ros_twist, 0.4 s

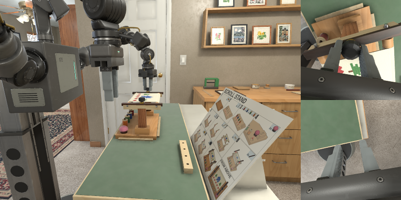R 399 -399 310, 0 0 -100, -15 -99 0, 31. L 522 209 216, 0 0 -100, 79 -62 0, 30. Base. Camera 473 -824 399, 6 97 -24, 100 -6 -1

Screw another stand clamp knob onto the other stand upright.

right_twist: {linear: {x: 0.000, y: 0.000, z: 0.000}, angular: {x: 0.00, y: 0.00, z: 0.00}}
right_gripper: {position: 0.031}
left_twist: {linear: {x: 0.000, y: 0.000, z: 0.000}, angular: {x: 0.00, y: 0.00, z: -1.37}}
left_gripper: {position: 0.000}
cmd_vel: {linear: {x: 0.000, y: 0.000}, angular: {z: 0.000}}
